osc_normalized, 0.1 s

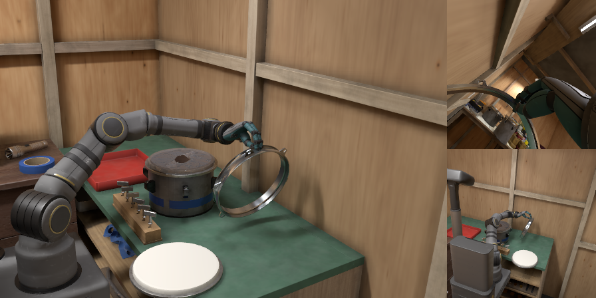R 580 -104 249, 0 -89 -46, 0 -46 89, 0, tips 13 36 104, 19 45 105, 6 45 105. Base. Camera -92 -998 618, 51 80 -32, 85 -53 2

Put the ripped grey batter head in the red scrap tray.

[0.001, -0.083, -0.040, 0.076, 0.001, 0.001, 1.00, 0.000, 0.000, 0.000, 0.000, 0.000, 0.000, 0.000, 0.000, 0.000, 0.000, 0.000, 0.000]
